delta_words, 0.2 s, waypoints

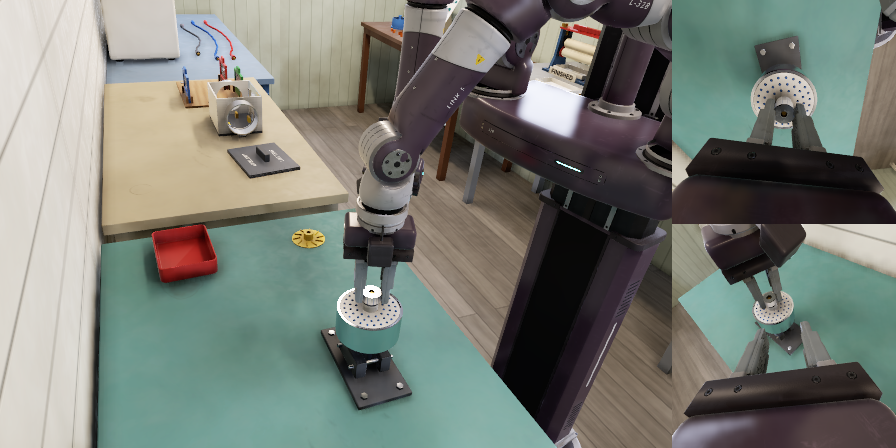R 94 424 701, -27 57 -77, -95 -1 32, 46. L 80 471 580, 0 100 1, 100 0 -1, 27. Base. Camera 620, 3 52 85, 100 -6 0

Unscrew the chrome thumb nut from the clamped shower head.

R right 0 tipaway 0 L right 0 ccw 27 close 26
